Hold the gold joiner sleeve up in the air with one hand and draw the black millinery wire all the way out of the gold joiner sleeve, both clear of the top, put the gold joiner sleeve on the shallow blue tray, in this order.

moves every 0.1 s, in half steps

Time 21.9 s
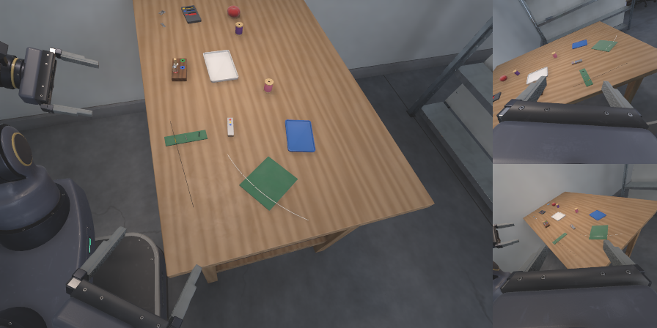C560 R475602272530538588590521461110e398541189 L420622368592538512498536407110e388535321

hold
Le492500497
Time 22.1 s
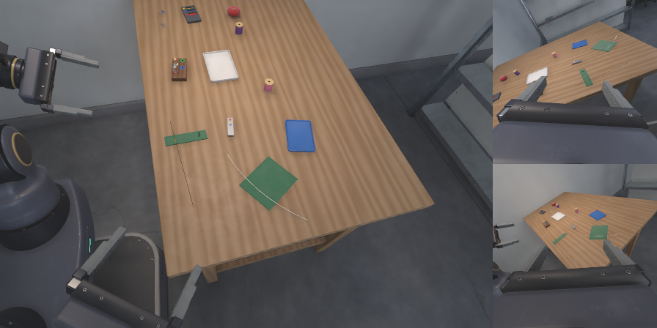C560 R475602272530538588590521461110e398541189 L420622368592538512498536407110e388535321

Le480498491
Le472498488
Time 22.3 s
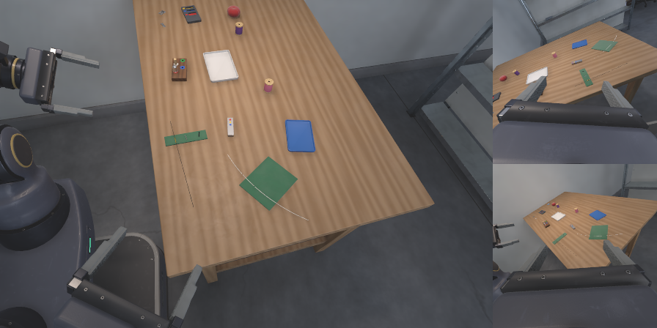C560 R475603272530538588590521461110e398541189 L420622368592538512498536407110e386535321

R497498500 L497498500e469500485
Le466500485
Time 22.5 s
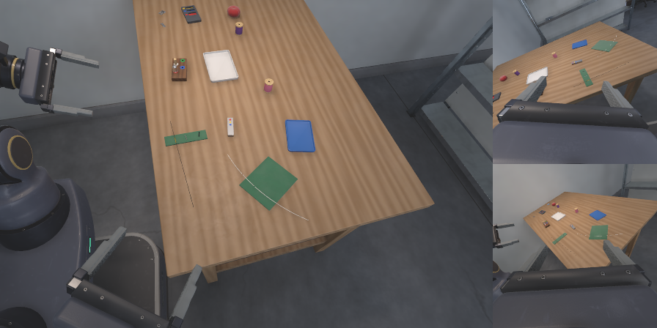C560 R475602272530538588590521461110e398541189 L420622368592538512498536407110e383535319

Le466500485
Le465500487
